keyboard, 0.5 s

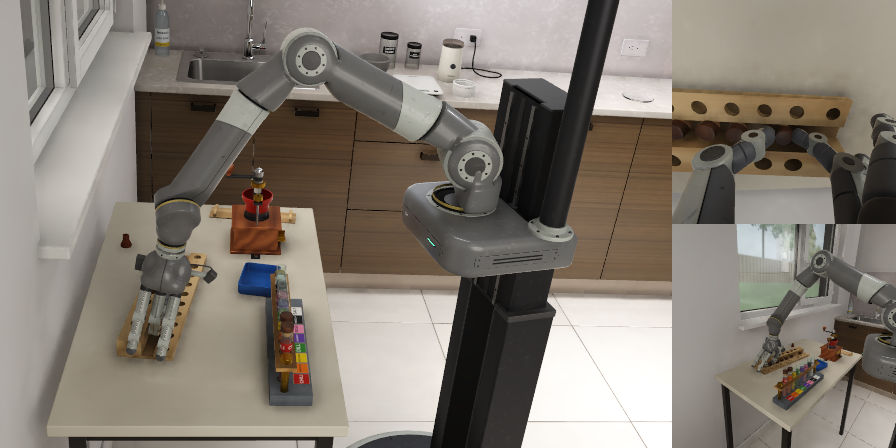R -292 1021 1477, -15 99 0, -3 0 -100, 20, tips 0 -23 175, 30 113 167, 0 20 178, -30 108 170. Base. Camera 1059, 4 45 89, 100 -9 0

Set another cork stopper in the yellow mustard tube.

> d20 r52 s6 e4 x15 index 0 -11 6 ring 0 -3 2
